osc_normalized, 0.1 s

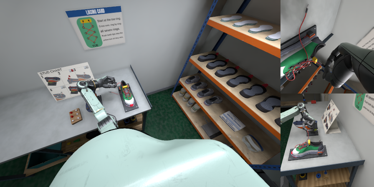R 669 -122 202, -46 -85 -26, 88 -40 -25, 0, tips 23 48 129, 26 63 131, 8 53 79, -13 50 70. Base. Camera 94 -35 822, 51 -28 -81, -48 -88 0

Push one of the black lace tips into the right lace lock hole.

[0.002, -0.005, 0.002, -0.004, -0.006, 0.007, 1.00, -0.003, -0.012, 0.007, -0.003, 0.012, 0.007, 0.000, 0.001, 0.010, 0.000, 0.000, 0.007, 0.000, 0.000, 0.000]
